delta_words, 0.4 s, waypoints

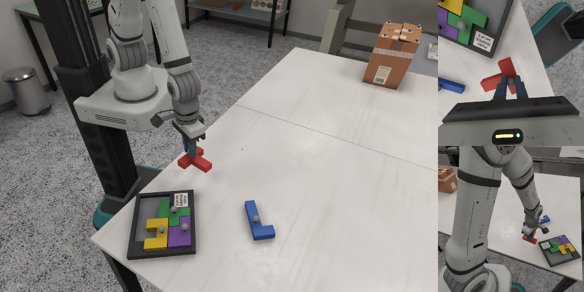R -85 566 627, 0 100 1, -58 -1 81, 18. Base. Camera 686, 0 66 75, 100 -1 0

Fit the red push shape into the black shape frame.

R left 81 down 6 near 82 tipnear 1 cw 34 tipleft 1 close 8 B500500500
